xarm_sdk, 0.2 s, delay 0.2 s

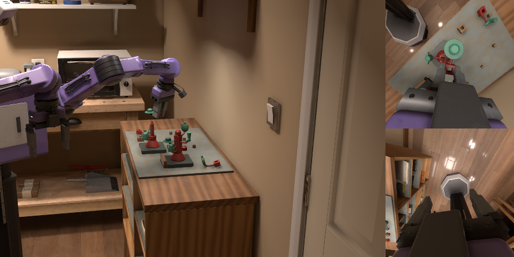R 422 32 214, 0 0 -100, 0 -100 0, 94. L 172 641 168, -29 -3 -96, -15 99 1, 23. Camera 1725 -575 696, -71 64 -29, 67 74 2
right.set_servo_cartesian([422.1, 32.4, 214.4, -180.0, 0.1, 0.1])
right.set_gripper_position(850)
left.set_servo_cartesian([172.3, 641.2, 167.6, 179.5, -16.8, -171.3])
left.set_gripper_position(210)

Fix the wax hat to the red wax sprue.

right.set_servo_cartesian([422.0, 32.8, 214.3, -180.0, 0.1, 0.1])
left.set_servo_cartesian([164.2, 618.2, 173.3, 180.2, -19.0, -164.6])
left.set_gripper_position(117)
